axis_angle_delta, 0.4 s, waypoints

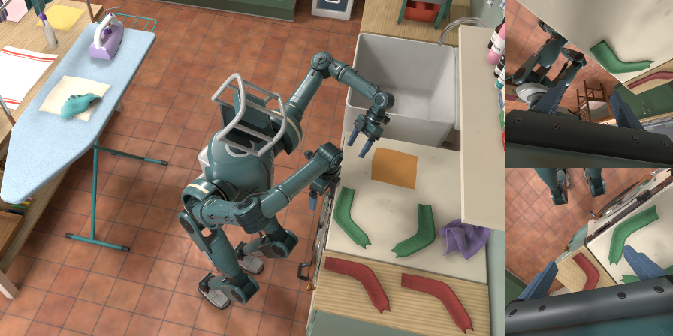R 350 35 1104, 0 0 -100, 0 100 0, 110. L 315 342 1028, -6 -55 -84, 84 -48 25, 74. Base. Camera 739 -856 2458, -37 49 -79, 79 61 0

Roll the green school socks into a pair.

right position: 0.0 0.0 0.0
left position: 1.4 -2.3 -3.9; rotation: -0.44 0.32 0.84 27.1
base: 0.0 0.0 0.0
